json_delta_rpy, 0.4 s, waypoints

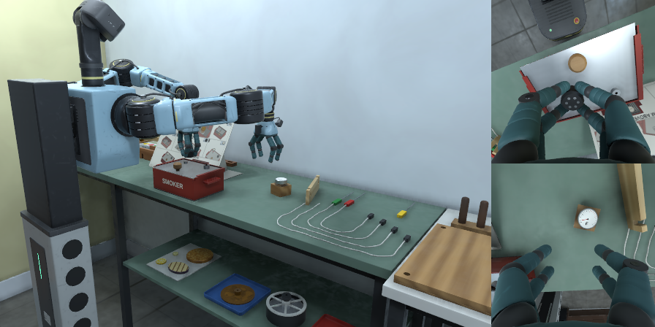R 568 -234 154, 2 1 -100, -1 -100 -1, 60, tips 19 -38 131, 19 38 131, -19 38 131, -19 -38 131. L 404 7 155, 0 0 -100, 30 96 0, 6, tips 19 10 130, 19 -12 131, -19 -15 130, -19 12 130. Base. Camera -515 -1118 502, 71 65 -26, 67 -74 1

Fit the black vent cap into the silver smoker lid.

{"right": {"position": {"x": 7.4, "y": -4.4, "z": -5.5}, "rotation": {"roll": 0.2, "pitch": 0.4, "yaw": 0.0}, "thumb": {"thumb_x": 0.2, "thumb_y": -0.1, "thumb_z": 0.1}, "index": {"index_x": 0.0, "index_y": -0.3, "index_z": 0.0}, "middle": {"middle_x": 0.0, "middle_y": -0.5, "middle_z": -0.1}, "ring": {"ring_x": 0.0, "ring_y": 0.1, "ring_z": 0.2}}, "left": {"position": {"x": 7.4, "y": -4.4, "z": -3.2}, "rotation": {"roll": 0.2, "pitch": 0.4, "yaw": 0.0}, "grip": 0.00, "thumb": {"thumb_x": -0.9, "thumb_y": -4.7, "thumb_z": -2.0}, "index": {"index_x": 1.0, "index_y": 9.3, "index_z": -3.9}, "middle": {"middle_x": 1.0, "middle_y": 8.3, "middle_z": -3.1}, "ring": {"ring_x": 1.0, "ring_y": -10.3, "ring_z": -4.1}}, "base": {"forward": 50.2, "left": -28.3, "turn_left": 0.0}}
